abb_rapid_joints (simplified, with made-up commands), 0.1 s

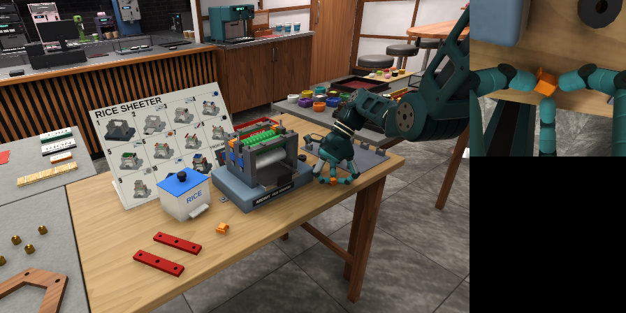R joints 60 20 64 37 -95 74, 328 -306 811, -2 -2 -100, -70 -72 3, 26, tips 0 -22 136, 18 11 136, -18 10 136. Torso joints 782. Base. Camera 224 445 1311, 44 -75 -48, -88 -47 -7
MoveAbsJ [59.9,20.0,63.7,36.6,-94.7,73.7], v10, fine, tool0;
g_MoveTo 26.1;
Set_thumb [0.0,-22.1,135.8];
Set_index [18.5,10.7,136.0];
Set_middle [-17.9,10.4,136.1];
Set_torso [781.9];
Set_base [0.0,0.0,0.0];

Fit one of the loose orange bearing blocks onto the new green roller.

MoveAbsJ [59.8,20.0,64.0,36.6,-95.0,73.9], v20, fine, tool0;
g_MoveTo 11.2;
Set_thumb [0.0,-17.1,133.7];
Set_index [11.0,6.1,132.0];
Set_middle [-10.4,6.4,132.1];
